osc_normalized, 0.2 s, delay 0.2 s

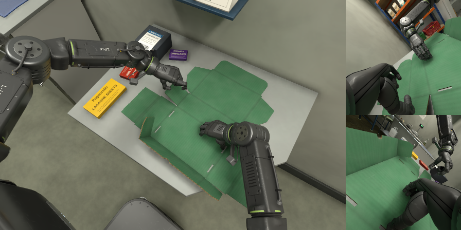R 533 -56 13, 2 4 -100, -1 100 4, 73, tips 14 -5 104, 17 83 105, 3 79 105, -10 83 102, -23 83 88. L 602 149 73, 11 -28 -96, -35 89 -30, 26, tips 14 -14 90, 13 -68 91, 5 -37 63, -8 -34 56, -18 -33 50. Base. Camera 267 -164 751, 32 34 -89, 61 -79 -8

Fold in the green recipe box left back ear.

[-0.002, 0.004, 0.001, 0.000, 0.000, 0.000, -0.45, 0.000, 0.000, 0.000, 0.000, 0.000, 0.000, 0.001, 0.006, 0.000, 0.000, 0.000, 0.000, 0.000, 0.000, 0.000, 0.002, 0.047, -0.041, 0.003, 0.003, 0.001, 0.27, -0.004, 0.006, 0.003, 0.000, 0.000, 0.000, 0.000, 0.000, 0.000, 0.000, 0.000, 0.000, 0.000, 0.000, 0.000, 0.000, 0.000, 0.000]
